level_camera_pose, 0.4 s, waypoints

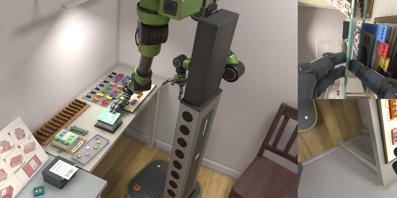R 241 1050 1549, -32 91 25, -71 -41 57, 126, tips 0 -75 146, 12 74 147, -12 74 147. L -135 1104 1344, -46 7 -89, 3 100 6, 0, tips 0 8 145, 12 -7 146, -12 -7 147. Base. Camera 1179, 5 59 81, 100 -8 0
R560763637468591525429459557126t500500500i500500500m500500500 L466776586454507411503600506000t500500500i500500500m500500500 B500500500

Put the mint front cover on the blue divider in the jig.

R560762637 L466777586454507411504600506000t500490496i500507497m500508497
